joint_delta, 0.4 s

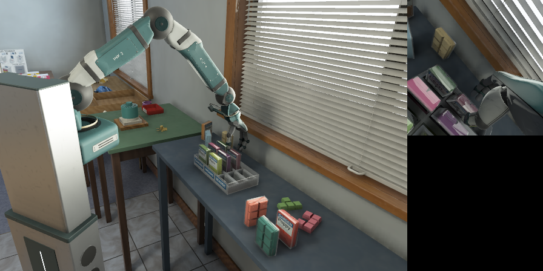R joints 44 47 95 15 -13, 485 -397 115, -25 6 -97, 81 -53 -25, 40, tips 16 19 124, 22 74 125, 4 74 125. Torso joints 777. Base. Camera -582 -727 643, 84 37 -39, 41 -91 2

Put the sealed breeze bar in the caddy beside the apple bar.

R434468467610233510t500495501i500505500m500505501
